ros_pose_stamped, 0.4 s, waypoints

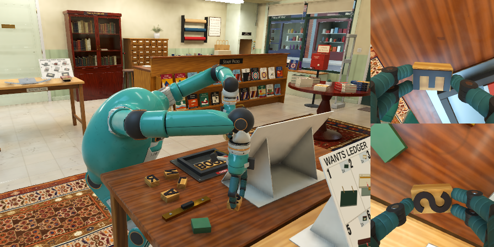R 599 -457 81, 2 -1 -100, 7 100 -1, 45, tips 0 -31 145, 12 31 147, -12 31 147. L 479 71 90, 1 -1 -100, 47 -88 1, 45, tips 0 31 145, 12 -31 146, -12 -31 146. Base. Camera 675 -1169 529, -30 90 -30, 95 32 2
right_pose: {position: {x: 0.5992, y: -0.4572, z: 0.0809}, orientation: {x: 0.035, y: 0.999, z: -0.007, w: 0.011}}
right_gripper: {position: 0.0454}
right_thumb: {thumb_x: 0.0000, thumb_y: -0.0314, thumb_z: 0.1452}
right_index: {index_x: 0.0115, index_y: 0.0312, index_z: 0.1466}
right_middle: {middle_x: -0.0115, middle_y: 0.0310, middle_z: 0.1466}
left_pose: {position: {x: 0.4793, y: 0.0707, z: 0.0897}, orientation: {x: 0.970, y: 0.243, z: 0.002, w: 0.005}}
left_gripper: {position: 0.0453}
left_thumb: {thumb_x: 0.0000, thumb_y: 0.0311, thumb_z: 0.1451}
left_index: {index_x: 0.0115, index_y: -0.0312, index_z: 0.1465}
left_middle: {middle_x: -0.0115, middle_y: -0.0314, middle_z: 0.1465}
base: {forward: 0.0000, left: 0.0000, turn_left: 0.000}

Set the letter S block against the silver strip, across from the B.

right_pose: {position: {x: 0.5407, y: -0.3758, z: 0.0910}, orientation: {x: -0.208, y: 0.977, z: -0.035, w: 0.031}}
right_gripper: {position: 0.0308}
right_thumb: {thumb_x: 0.0000, thumb_y: -0.0150, thumb_z: 0.1409}
right_index: {index_x: 0.0115, index_y: 0.0180, index_z: 0.1441}
right_middle: {middle_x: -0.0115, middle_y: 0.0188, middle_z: 0.1439}
left_pose: {position: {x: 0.4792, y: 0.0708, z: 0.0899}, orientation: {x: 0.970, y: 0.243, z: 0.003, w: 0.005}}
left_gripper: {position: 0.0304}
left_thumb: {thumb_x: 0.0000, thumb_y: 0.0156, thumb_z: 0.1404}
left_index: {index_x: 0.0115, index_y: -0.0175, index_z: 0.1436}
left_middle: {middle_x: -0.0115, middle_y: -0.0177, middle_z: 0.1436}
base: {forward: -0.0001, left: 0.0002, turn_left: 0.000}
